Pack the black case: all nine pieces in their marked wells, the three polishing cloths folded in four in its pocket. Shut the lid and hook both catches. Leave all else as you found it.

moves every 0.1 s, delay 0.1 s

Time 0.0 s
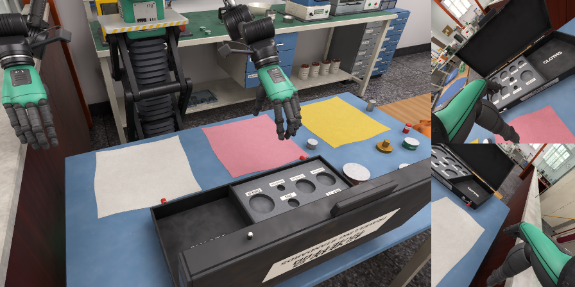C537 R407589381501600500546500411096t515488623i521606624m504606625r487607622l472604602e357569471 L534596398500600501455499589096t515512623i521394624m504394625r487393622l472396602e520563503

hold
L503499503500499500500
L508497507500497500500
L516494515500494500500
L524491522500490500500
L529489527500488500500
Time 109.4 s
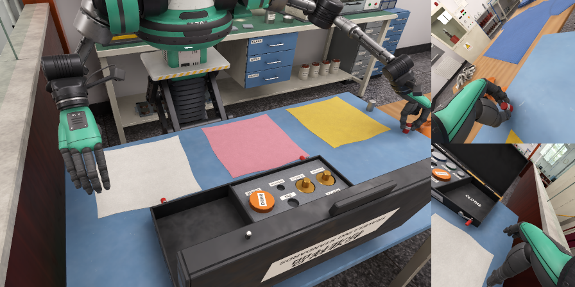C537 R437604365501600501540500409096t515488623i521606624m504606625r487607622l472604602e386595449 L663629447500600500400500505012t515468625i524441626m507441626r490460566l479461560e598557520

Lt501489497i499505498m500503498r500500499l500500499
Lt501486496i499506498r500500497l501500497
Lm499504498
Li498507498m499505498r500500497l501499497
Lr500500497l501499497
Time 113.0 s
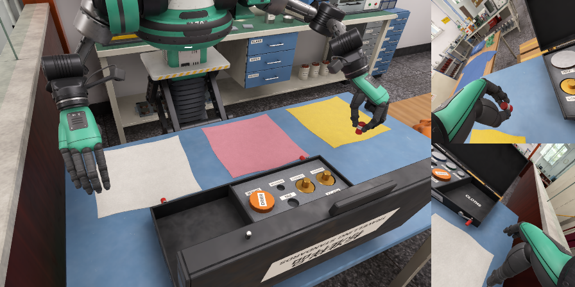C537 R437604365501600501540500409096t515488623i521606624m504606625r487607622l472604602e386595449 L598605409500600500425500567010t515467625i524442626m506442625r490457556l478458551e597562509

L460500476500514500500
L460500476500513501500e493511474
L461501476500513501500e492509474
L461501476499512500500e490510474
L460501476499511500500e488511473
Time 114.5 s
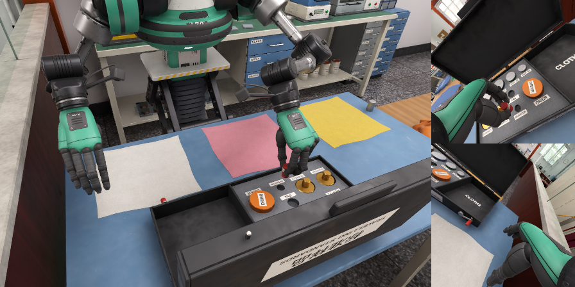C537 R437604365501600501540500409096t515488623i521606624m504606625r487607622l472604602e386595449 L542614373501600501459500591010t515467625i524442626m506442625r490457556l478458551e574578468

L499512499
L500507500t502487497
hold
hold
L500500500
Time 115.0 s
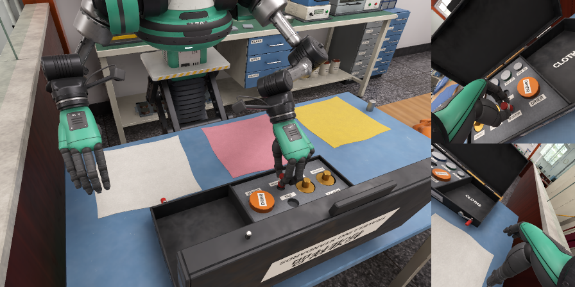C537 R437604365501600501540500409096t515488623i521606624m504606625r487607622l472604602e386595449 L542619372501600500459500591010t515467625i524442626m506442625r490457556l478458551e574580469

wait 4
L500500501
L499501501
L500502501
L500503500
L500504500
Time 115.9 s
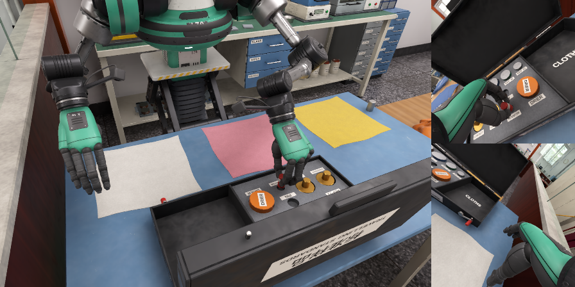C537 R437604365501600501540500409096t515488623i521606624m504606625r487607622l472604602e386595449 L541619373500600500459500591010t515466625i525441626m506442625r490457556l478458551e574580469

L499505500
L500505500
L500505500
L500504501
L500504501
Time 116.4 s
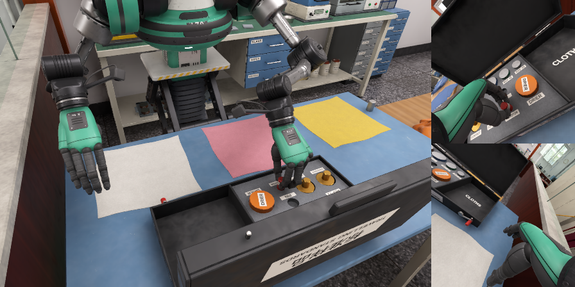C537 R437604365501600501540500409096t515488623i521606624m504606625r487607622l472604602e386595449 L541622372500600500459500591010t515466625i525441626m506442625r490457556l478458551e573581469

L501504500
L500504500
Le502497500
hold
hold
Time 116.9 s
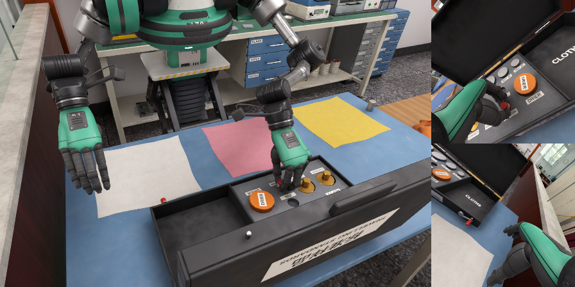C537 R437604365501600501540500409096t515488623i521606624m504606625r487607622l472604602e386595449 L541624373501600500459500591010t515466625i525441626m506442625r490457556l478458551e573580469

hold
hold
Lt501491497i498507498m500503499
L500499500t500497499i499502499m500501499
Lt500501500i500499500m500499500
Lt500501500i500499500m500499500
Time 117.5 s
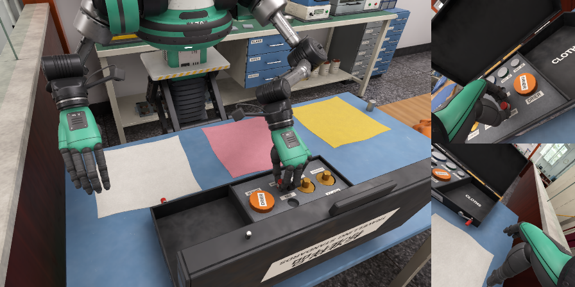C537 R437604365501600501540500409096t515488623i521606624m504606625r487607622l472604602e386595449 L541624373500600500459500591011t515467625i524441626m506442625r490457556l478458551e573580469

Lt500502500i500498500m500498500
Lt500502500i500498500m500497500
L500497500t500505500i500494500m500494500r500501501l500501501
L500495500t500507500i500492500m500492500r500502504l501502503
L501489501t500505499i499494499m500494500l500502505
